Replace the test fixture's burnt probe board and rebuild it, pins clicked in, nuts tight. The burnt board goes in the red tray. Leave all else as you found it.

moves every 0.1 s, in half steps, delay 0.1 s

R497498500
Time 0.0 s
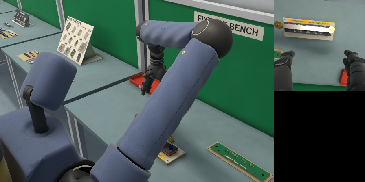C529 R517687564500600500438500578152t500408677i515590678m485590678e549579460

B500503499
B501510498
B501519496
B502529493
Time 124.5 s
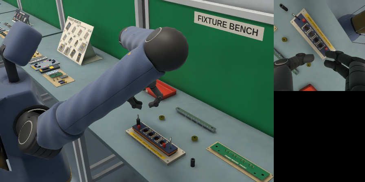C529 R500690551501600499401501511028t500474659i515525660m485525660e515578444

R465506539501520502500
R475518529501520502500
R480530523501518502500
R486540515502518499500
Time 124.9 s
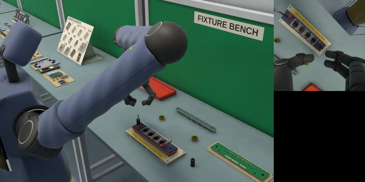C529 R493694559500600500404500528028t500474659i515525660m485525660e517578457

R489544508502516499500e519522518
R494538505500516500500e517520510
R496526501500512500500e514518502
R497512500500506500500e512514496
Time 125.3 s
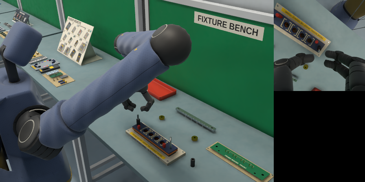C529 R492701561500600500407500538028t500474659i515525660m485525660e520581461

Re505506494
hold
hold
R500508503
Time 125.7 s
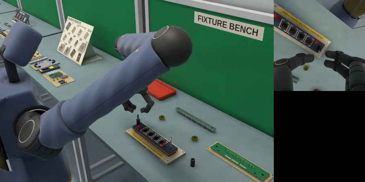C529 R492702560500600500408500539028t500474659i515525660m485525660e521582461

R500522503
R498534501
R498542501
R498546501e520526513
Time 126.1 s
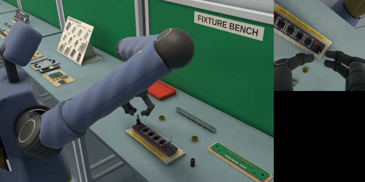C529 R492710561500600499408500539028t500474659i515525660m485525660e524586464

R496544501e518524511
R496536501e516522508
R497526500e512520503
R497512500e507512500
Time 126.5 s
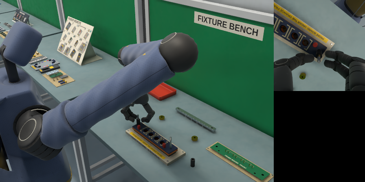C529 R492717561500600500408500539028t500474659i515525660m485525660e526590466

hold
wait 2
R498498501
Rt500505500i500495500m500495500
hold
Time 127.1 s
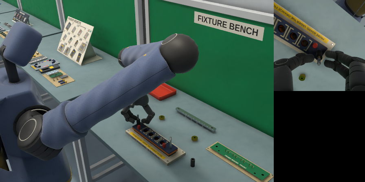C529 R492718561500600500408500539028t500474659i515525660m485525660e526591467

Rt500505500m500495500
Rt500503500i500495500m500495500
Rt500502500i500495500m500495500
Rt500503500m500495500
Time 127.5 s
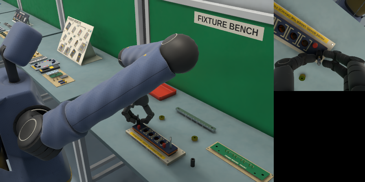C529 R492718561500600500408500539015t500480659i515518660m485517660e526591467

Rt500503500i500495500m500495500
Rt500499500i500500501m500495500
Ri500501500m500495500
Rm500495500
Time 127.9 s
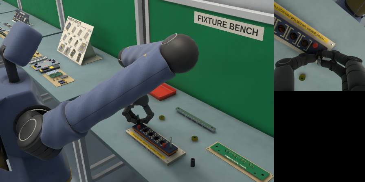C529 R492718561500600500408500539011t500480659i515516661m485511660e526591467

Rt500501499i500499499m500500499
Rt500504499i500497499m500499499
Rt500504499i500496499
hold
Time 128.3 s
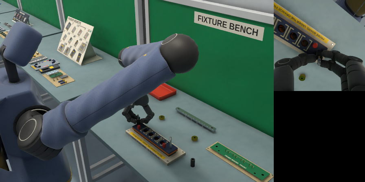C529 R492718561500600500408500539009t500482658i515516660m485510659e526591467

R497492500t500503499i500496499
R497480500m500499500
R497464502
R497450502m500499500
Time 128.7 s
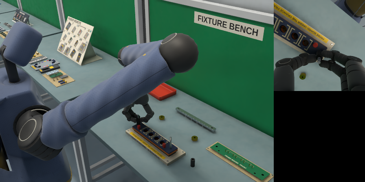C529 R492715561500600500408500539007t500482659i515515660m485509659e525589465

R498444501e482472476
R497440500e479470476
R497440502500498500500e480474480
R496444505500490500500e482476483
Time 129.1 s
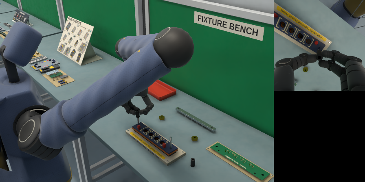C529 R492704561500600500408500539007t500482659i515515660m485508659e522584462

R494456509500480500500
R489474518500472500500
R485496529499468498500
R479516541497464500500
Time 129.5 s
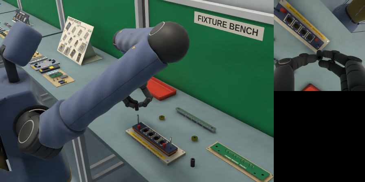C529 R491697563500600501403500524007t500482659i515515660m485508659e518579461

R472536556498460501500e506508574
R466550568500460500500e506514588
R466552568502460499500e508520590
R470548560502458499500e506522578
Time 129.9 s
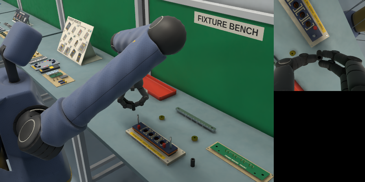C529 R484707578500600499400500491007t500482659i515515660m485508659e519581482

R477546545503458500500e506522561
R481550532501460502500e509526548
R489554518501462502500e512528536
R494560509502462499500
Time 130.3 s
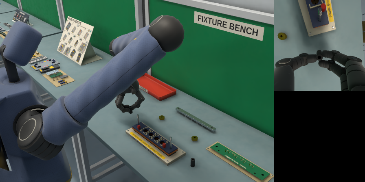C529 R481718585500600499408499461007t500482659i515515660m485508659e520585495

R497552502502466499500
R497540500502468499500
R498522501502476499500
hold
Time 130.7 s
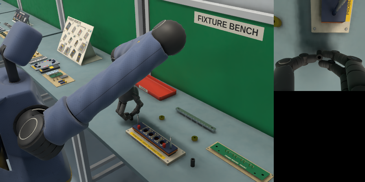C529 R481727585500600500418500442007t500482659i515515660m485508659e521589498

R496498501500498500500
R497498500
hold
R498500501
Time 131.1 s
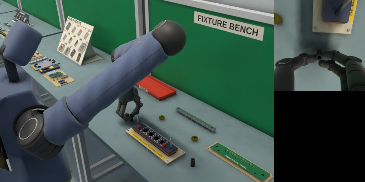C529 R481728585500600500420500440007t500482659i515515660m485508659e522590499

R498502501
R498504501
R498506501
R496506501
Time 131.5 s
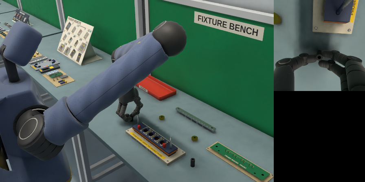C529 R481729586500600500420500440007t500482659i515515660m485508659e522590499

R497504500
R497506500
R497498500
Rt500503499i500495498m500499500
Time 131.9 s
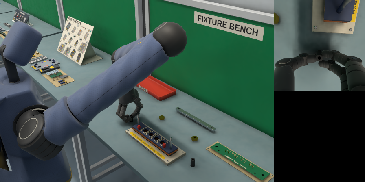C529 R481730586500600500420500440007t500483658i515515660m485508659e523591500

hold
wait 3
Rt500502499i500497499
Rt500501500i500499500
Rt500499500i500501500m500501500
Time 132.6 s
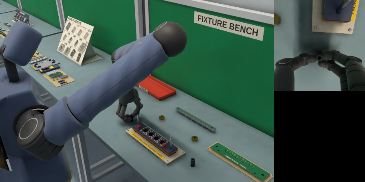C529 R481729585500600500420500440006t500483659i515516661m485507659e522591500

Rt500497500i500503500m500503500
Rt500496500i500504500m500504500
Rt500495499i500505499m500508500
Rt500493500i500507500m500514501
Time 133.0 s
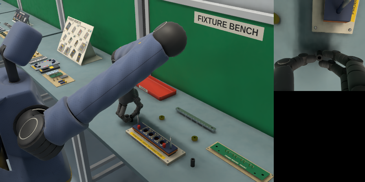C529 R481729585500600500420500440011t500480659i515518661m485510659e522591500

Rt500495500i500505500m500513501
Ri500503500
hold
hold
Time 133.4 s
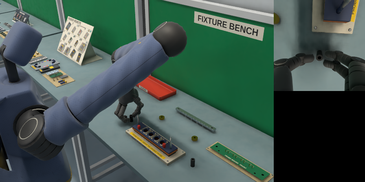C529 R481729585500600500420500440028t500474658i515524661m485524660e522591500

hold
R498494501
R498484501
R498472501
R497458500
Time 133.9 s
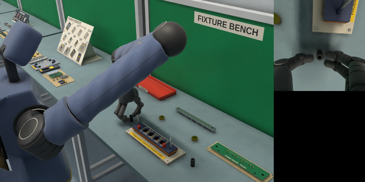C529 R481728586500600500420500440028t500474659i515524661m485524660e522590499

R497448500
R499442498e485470474
R501442494e485468471
R502444489e486470465
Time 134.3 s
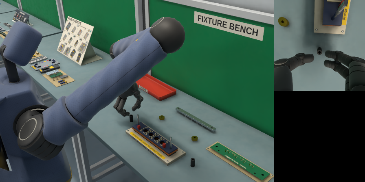C529 R481716585500600500420500440028t500474659i515524661m485524660e518583493

R502448483
R506452478
R508458474
R510464467
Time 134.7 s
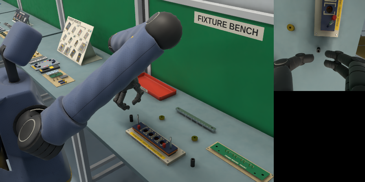C529 R483706581500600500420500440028t500474659i515524661m485524660e516578484

R511468462
R515474456e497490442
R515478451e497492437
R519480438e502498426
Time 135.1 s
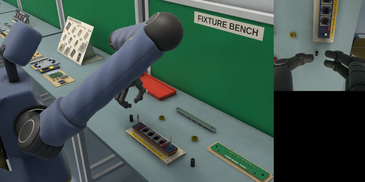C529 R486700572500600500420500440028t500474659i515524661m485524660e515575471

R522482430e503504418
R524486432e502506420
R520492440e501508432
R513500455e503510448
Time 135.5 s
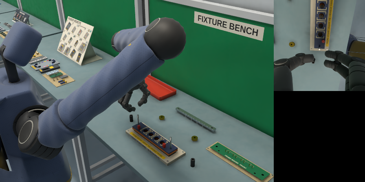C529 R491697557500600501420500440028t500474659i515524661m485524660e515576454

R510512467e507516467
R507524480e514520485
R503536488e519524496
R500550493e522528506
